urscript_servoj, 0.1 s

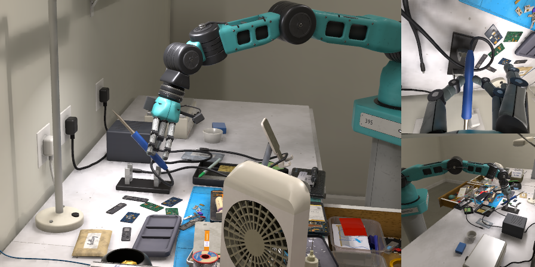R joints 16 74 37 -12 46 -69, 762 -163 858, 39 4 -92, 41 89 21, 11, tips 0 -13 121, 19 66 122, 0 13 122, -19 66 121. Camera 1600 1057 1369, -60 -74 -30, -79 62 3
servoj([0.2789, 1.2990, 0.6501, -0.2043, 0.8086, -1.2076])
rq_move(229)
set_thumb([0.000, -0.013, 0.121])
set_index([0.019, 0.066, 0.122])
set_middle([0.000, 0.013, 0.122])
set_ring([-0.019, 0.066, 0.121])

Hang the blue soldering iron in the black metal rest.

servoj([0.2776, 1.2962, 0.6768, -0.1924, 0.7723, -1.2118])
rq_move(255)
set_thumb([0.000, 0.008, 0.110])
set_middle([0.000, -0.017, 0.104])
set_ring([-0.019, 0.066, 0.122])
